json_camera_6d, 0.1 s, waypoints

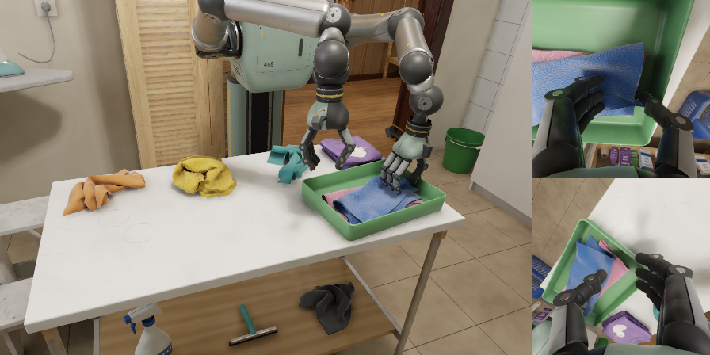R 143 -37 902, 2 91 40, -93 -12 33, 41, tips 0 -30 145, 23 28 147, 0 28 147, -23 28 147. L 370 14 1032, -6 86 50, 91 -16 39, 51, tips 0 36 145, 23 -33 147, 0 -33 146, -23 -33 147. Base. Camera 1374, 3 -86 -51
{"right": {"position": [0.143, -0.037, 0.902], "rotation": [-0.354, 0.386, -0.852, -0.935, -0.123, 0.333], "gripper": 0.041, "thumb": [0.000, -0.030, 0.145], "index": [0.023, 0.028, 0.147], "middle": [0.000, 0.028, 0.147], "ring": [-0.023, 0.028, 0.147]}, "left": {"position": [0.370, 0.014, 1.032], "rotation": [-0.417, -0.478, 0.773, 0.907, -0.164, 0.388], "gripper": 0.051, "thumb": [0.000, 0.036, 0.145], "index": [0.023, -0.033, 0.147], "middle": [0.000, -0.033, 0.146], "ring": [-0.023, -0.033, 0.147]}, "base": [0.000, 0.000, 0.000]}

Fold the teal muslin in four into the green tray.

{"right": {"position": [0.143, -0.038, 0.902], "rotation": [-0.354, 0.387, -0.851, -0.935, -0.123, 0.333], "gripper": 0.040, "thumb": [0.000, -0.030, 0.145], "index": [0.023, 0.029, 0.147], "middle": [0.000, 0.029, 0.147], "ring": [-0.023, 0.029, 0.147]}, "left": {"position": [0.369, 0.020, 1.021], "rotation": [-0.417, -0.484, 0.770, 0.906, -0.153, 0.394], "gripper": 0.050, "thumb": [0.000, 0.035, 0.145], "index": [0.023, -0.033, 0.147], "middle": [0.000, -0.033, 0.146], "ring": [-0.023, -0.033, 0.147]}, "base": [0.000, 0.000, 0.001]}
